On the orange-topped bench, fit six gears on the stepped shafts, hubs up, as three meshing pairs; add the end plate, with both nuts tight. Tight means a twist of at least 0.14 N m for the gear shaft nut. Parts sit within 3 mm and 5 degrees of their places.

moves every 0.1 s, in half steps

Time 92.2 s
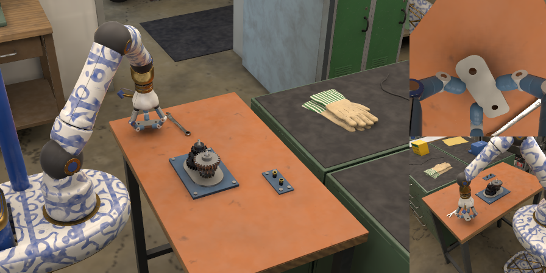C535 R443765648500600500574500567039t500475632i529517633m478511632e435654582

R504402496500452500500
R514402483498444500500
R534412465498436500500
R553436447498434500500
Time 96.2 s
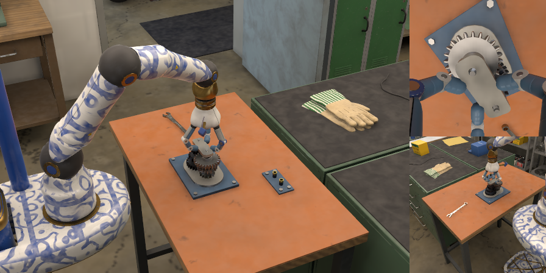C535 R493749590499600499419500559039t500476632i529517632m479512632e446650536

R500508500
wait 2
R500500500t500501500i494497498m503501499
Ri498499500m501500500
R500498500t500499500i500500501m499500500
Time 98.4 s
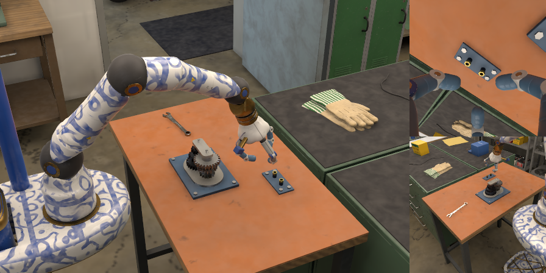C535 R538748574537593508456510589050t500467634i529517634m472516634e451654532

R542556484512518483500
R521536492507510489500
hold
hold
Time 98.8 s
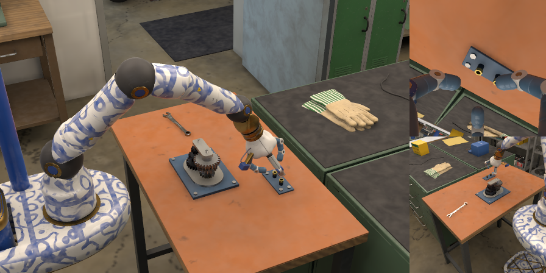C535 R544755572545589509465508593050t500467634i529517634m472516634e455657534

hold
R510506501497500510500t500502499i497498499m502499499
R518514504494498522500t500508499i493495499m507496499
R524520504493498529500t500511499i490494499m510494499
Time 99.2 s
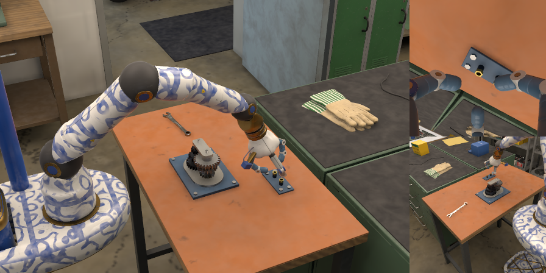C535 R545757572538592507464508593044t500470634i526515634m474515633e459660533

R524522504493498533500i495497499m505497499
R520524504493498535500t500505499i495497499m505497499
R516528504493498535500i497499498m502499498
R510528503493498533500i498499500m502499500
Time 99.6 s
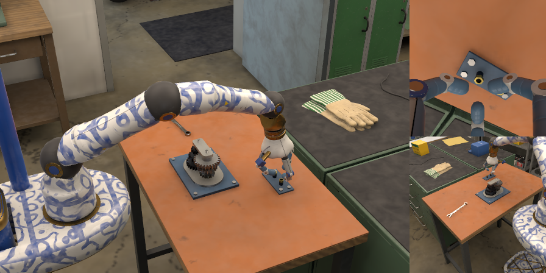C535 R549762573514599503461503592027t500479633i519511632m481511632e471676536

R504526502493498527500t500499499i498499499m501499499
R502528500496500516500t500501498i496497498m504498498
R500526500t500499500i499500500m501500500
R500516500500500502500t500502500i498499499m502499499
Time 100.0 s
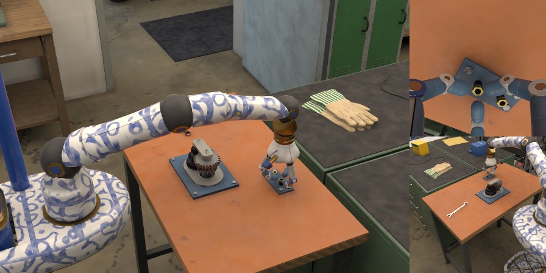C535 R549768573500600500460500592023t500479631i516509631m484510631e477686541

Rt500500502i501501502m499501502
Rt500500501
hold
Rt500503500i498499500m502499500
R500502498t500505500i496497500m504497500
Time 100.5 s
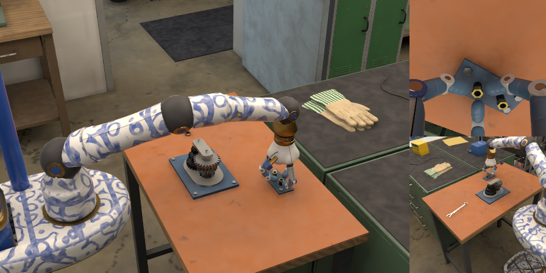C535 R549768573499600500460500592024t500480633i517510633m483510632e477687541

Rt500505500i496497500
Rt500504500i496497500m504497500
Rt500504500i495497500m504498500
Rt500504500i495498500m504498500
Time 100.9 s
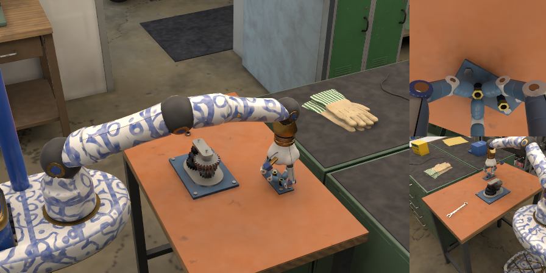C535 R549769573500600500460500592012t500486633i512507633m488507633e477687541

Rt500504500i498499500m504498500
Rt500501499i498499498m502499498
Rt500502497i495497495m505497495
Ri494496495m505497495
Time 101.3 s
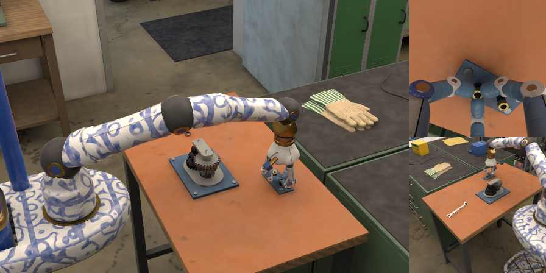C535 R549769573500600500460500592009t500487632i511506632m489506632e477687541

Ri496498497m504498497
Rm503499499
hold
Rt500502499m503498498
